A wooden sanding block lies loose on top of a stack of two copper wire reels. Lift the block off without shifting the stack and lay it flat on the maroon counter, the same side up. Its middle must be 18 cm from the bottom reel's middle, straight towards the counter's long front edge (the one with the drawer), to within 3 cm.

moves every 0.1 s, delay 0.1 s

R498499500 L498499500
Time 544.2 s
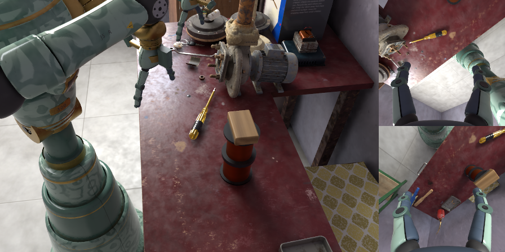C546 R482605376500600500562500579083t500451596i500549597e431573340 L499615447500600500438500422083t500550596i500451597e478600500

L502503497497503498500
L509510493491507494500
L513515490488509493500
L514515489487510492500
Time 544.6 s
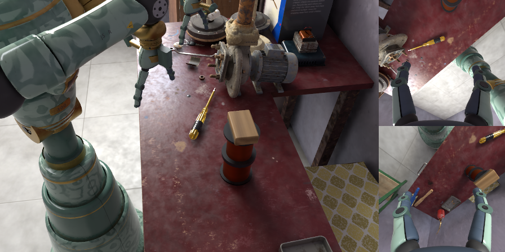C546 R482605377500600500562500579083t500451596i500549597e431572340 L503618445505599491433497426083t500550596i500451597e477602500

L515515489487511492500
L515516489487511492500
L514516490487510492500
L514515490487510492500
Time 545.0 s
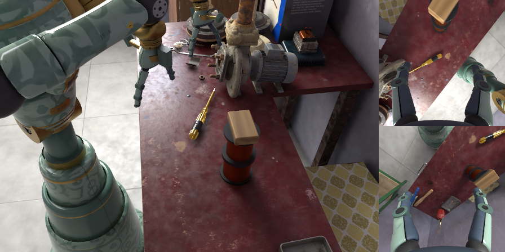C546 R482605377500600500562500579083t500451596i500549597e431572340 L510626440512595470421491439083t500550596i500451597e474608502

L514515489487510492500
L514516489487510492500
L515516489487510492500
L515515490487510492500
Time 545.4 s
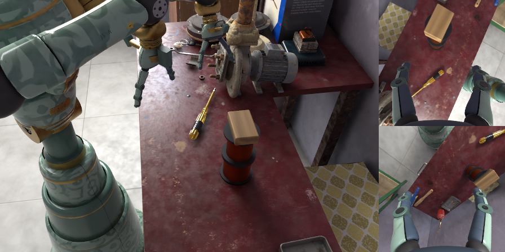C546 R482605377500600500562500579083t500451596i500549597e431572340 L517633435516585450412490454083t500550596i500451597e471613503

L515516490487511492500e501501499
L514516489487511492500
L514516489487511492500
L514515489487511492500
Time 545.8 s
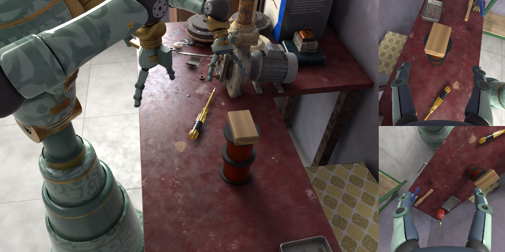C546 R482605377500600500562500579083t500451596i500549597e431572340 L524640429515571431405493471083t500550596i500451597e471614502

L515515489487510492500
L515516489487510492500
L511511492491507494500
L503504496496503497500
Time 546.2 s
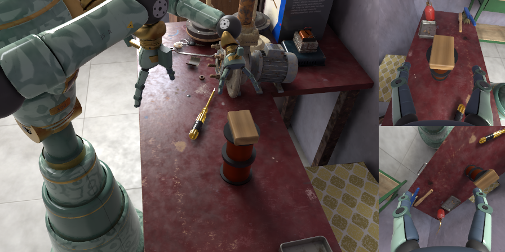C546 R482605377500600500562500579083t500451596i500549597e431572340 L531647424511555417401499486083t500550596i500451597e475617499

hold
hold
hold
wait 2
L496498501
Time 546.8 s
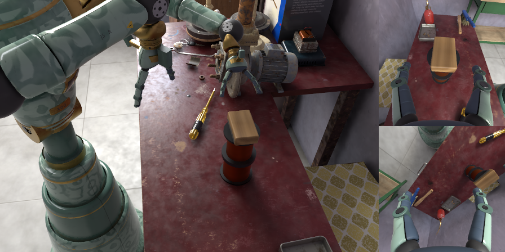C546 R482605377500600500562500579083t500451596i500549597e431572340 L532648424510553416401500488083t500550596i500451597e476618497

hold
L497498500
hold
hold
L499504487500501500500
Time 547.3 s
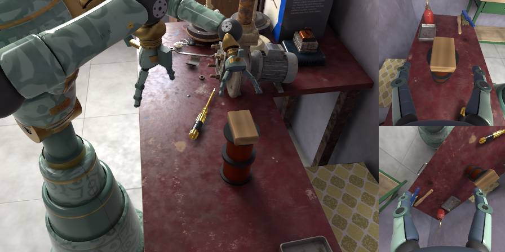C546 R482605377500600500562500579083t500451596i500549597e431572340 L531647424510553416401500488083t500550596i500451597e475618498

L500510475
L501512473
L501512475
L500513480
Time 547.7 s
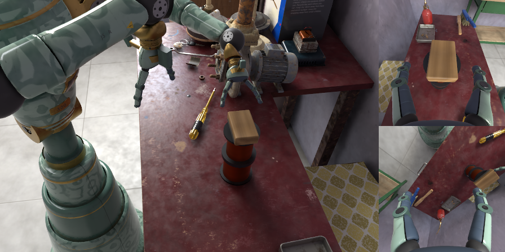C546 R482605376500600500562500579083t500451596i500549597e431572340 L532651416510553416401500488083t500550596i500451597e479621493

L499515485500501500500
L499514490
L499512493
L499509495
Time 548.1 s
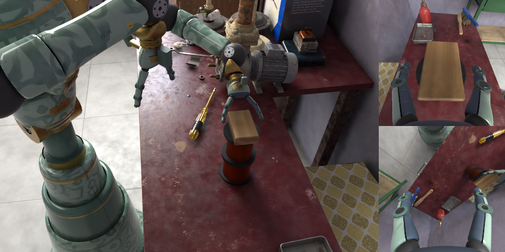C546 R482605377500600500562500579083t500451596i500549597e431572340 L532658409509553416401500489083t500550596i500451597e481628487

L499506496
hold
hold
L498499500
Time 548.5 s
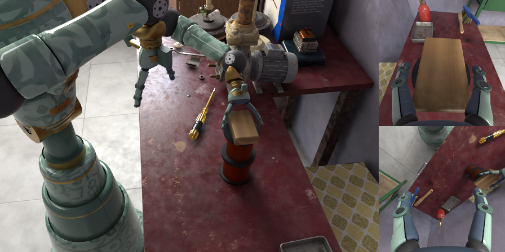C546 R482605377500600500562500579083t500451596i500549597e431572340 L532661407509553416401500489083t500550596i500451597e481630485

hold
Lt500496500i500506500
Lt500488500i500512500
Lt500488500i500512500
Lt500490500i500511500
Lt500493500i500511500
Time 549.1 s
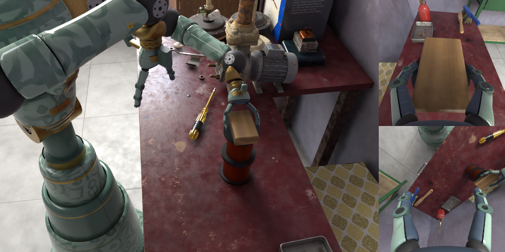C546 R482605377500600500562500579083t500451596i500549597e431572340 L532661407509553416401500489065t500538597i500463597e481630485

Lt500495500i500505500
Lt500499500i500501500
Lt500491501i500522497
Lt500476497i500541486
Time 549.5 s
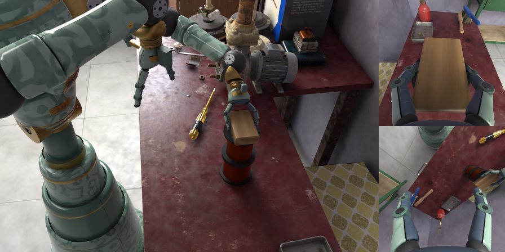C546 R482605377500600500562500579083t500451596i500549597e431572340 L532661407509553416401500489058t500535597i500466597e481630485

Lt500465491i500549474
L498497500t500464490i500547475
L495487500t500461486i500549471
L489478499
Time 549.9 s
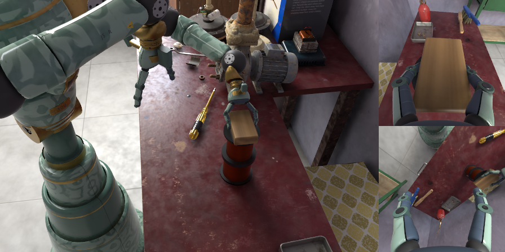C546 R482605377500600500562500579083t500451596i500549597e431572340 L532660407509553416401500489053t500534597i500469597e481630485

L474481497t500463487i500549470e498479517
L457488494
L449494493500499500500
L447499492
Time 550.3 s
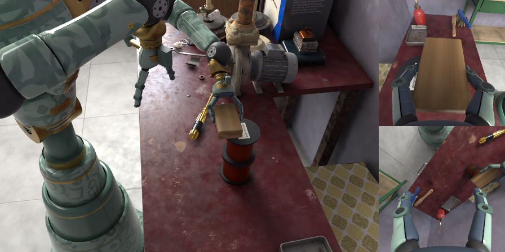C546 R482605377500600500562500579083t500451596i500549597e431572340 L519654405509553416401500489053t500533596i500469597e480621492

L447504492
L448510493
L454521493
L463532495499500500500
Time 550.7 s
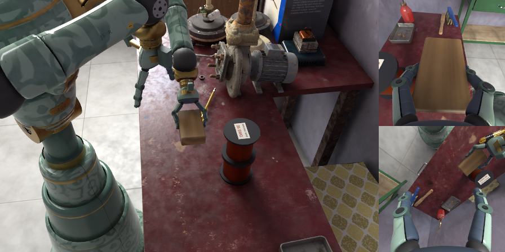C546 R482605376500600500562500579083t500451596i500549597e431572340 L497657402509553416401500489053t500533596i500469597e479613497

L476541497
L487548498
L494551499
L497552500
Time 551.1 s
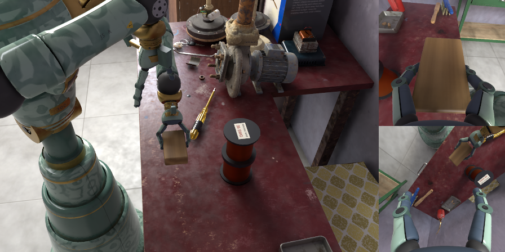C546 R482605377500600500562500579083t500451596i500549597e432572340 L488677401509552415401500489053t500533596i500469597e470630495

L499550500
L499547499
L499538500
L499527501
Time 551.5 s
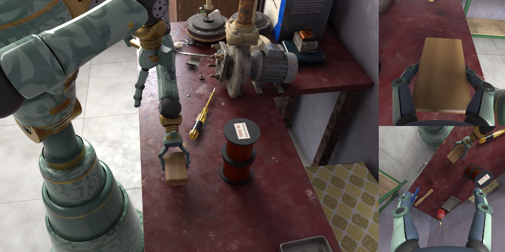C546 R482605377500600500562500579083t500451596i500549597e432572340 L488698401509552415401500489053t500533596i500469597e473637487

L498514501
hold
hold
hold
L498500500
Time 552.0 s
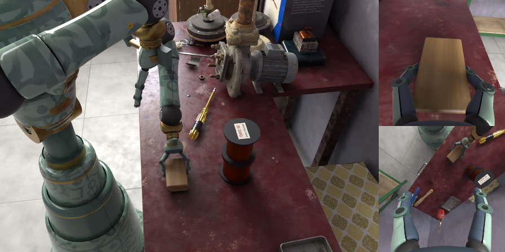C546 R482605377500600500562500579083t500451596i500549597e432572340 L488704401509553415401500489053t500533596i500469597e476638483

L498502500
L499504499
L499505499
L498505500
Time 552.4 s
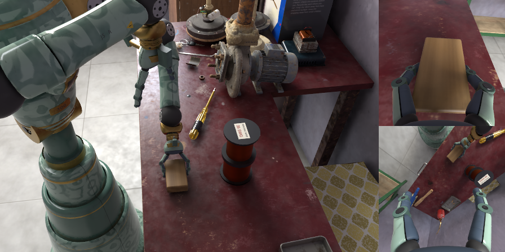C546 R482605377500600500562500579083t500451596i500549597e432572340 L488705401509553415401500489053t500533596i500469597e476638482

L498504500
L499499500
L498498500
hold
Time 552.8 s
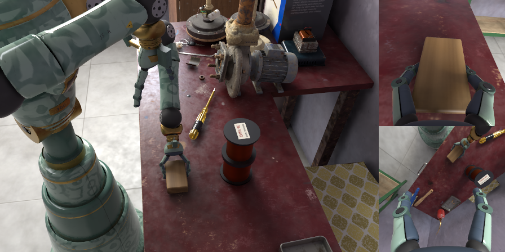C546 R482605377500600500562500579083t500450596i500549597e432572340 L488706401509552415401500489053t500533596i500469597e477639481

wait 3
L498500500t500469492i500544479
Lt500488499i500520497
Lt500501500i500499500
Lt500503500i500498500
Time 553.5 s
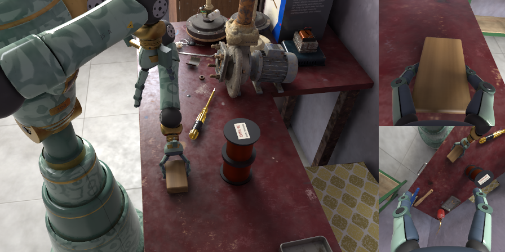C546 R482605377500600500562500579083t500451596i500549597e432572340 L488706401509552415401500489054t500533596i500468597e476639481

Lt500505500i500496500
L499498500t500513500i500485500
L498488505t500513501i500484500
L497476511i500489499
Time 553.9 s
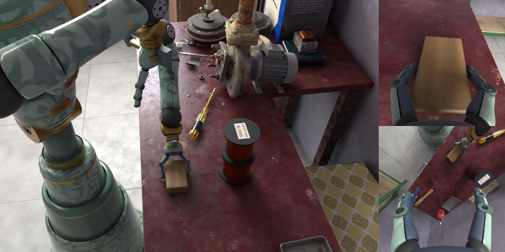C546 R482605377500600500562500579083t500451596i500549597e432572340 L488706401509553415401500489068t500540596i500461597e477639481

L496465515t500504500
L496457517t500501500
L496457515
L497464511
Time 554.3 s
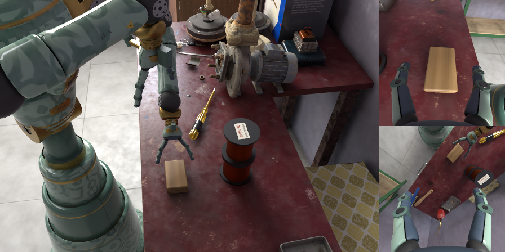C546 R482605377500600500562500579083t500451596i500549597e432572340 L487692408509553416401500489083t500550597i500450596e474630492

L498479506
hold
L499498500
hold
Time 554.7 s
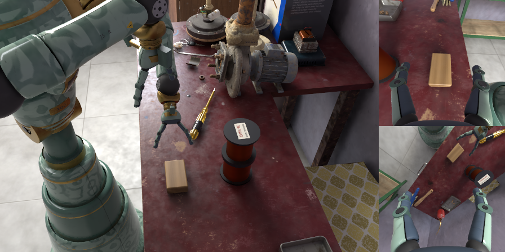C546 R482605377500600500562500579083t500451596i500549597e432572340 L487683411509553416401500489083t500550597i500450596e471625498

hold
hold
hold
hold
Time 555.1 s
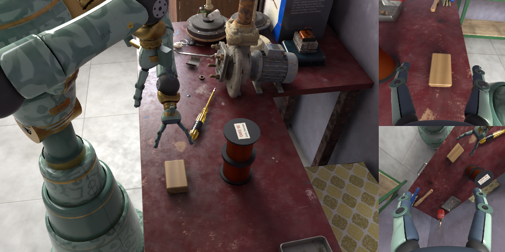C546 R482605377500600500562500579083t500451596i500549597e432572340 L487683411509553415401500489083t500550597i500450596e471625498

hold
hold
hold
hold
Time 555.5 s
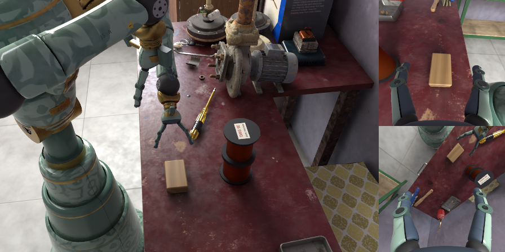C546 R482605377500600500562500579083t500450596i500549597e432572340 L487683411509553415401500489083t500550597i500450596e471625498

done
